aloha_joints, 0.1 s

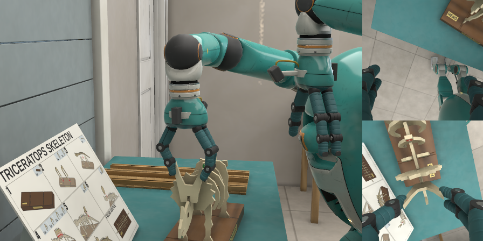R joints 134 9 -86 46 -68 90 102, 511 166 212, -3 1 -100, -80 60 3, 53, tips 0 -33 146, 12 33 147, -12 41 147. L joints 106 107 -46 134 -54 102 -30, 312 297 299, -1 -1 -100, 0 -100 1, 126, tips 0 75 145, 12 -74 147, -12 -74 147. Torso joints 393. Base. Camera 689 1082 485, -18 -97 -18, -98 18 0
[1.850, 1.872, -0.795, 2.335, -0.943, 1.773, -0.524, 1.00, 0.000, 0.075, 0.145, 0.012, -0.074, 0.147, -0.012, -0.074, 0.147, 2.336, 0.152, -1.495, 0.802, -1.188, 1.573, 1.778, 0.42, 0.000, -0.033, 0.146, 0.012, 0.033, 0.147, -0.012, 0.041, 0.147, 0.393, 0.000, 0.000, 0.000]

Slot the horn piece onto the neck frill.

[1.850, 1.872, -0.795, 2.335, -0.943, 1.773, -0.524, 1.00, 0.000, 0.075, 0.145, 0.012, -0.074, 0.147, -0.012, -0.074, 0.147, 2.317, 0.153, -1.503, 0.818, -1.197, 1.553, 1.785, 0.30, 0.000, -0.020, 0.143, 0.012, 0.016, 0.143, -0.012, 0.041, 0.146, 0.393, 0.000, 0.000, 0.000]
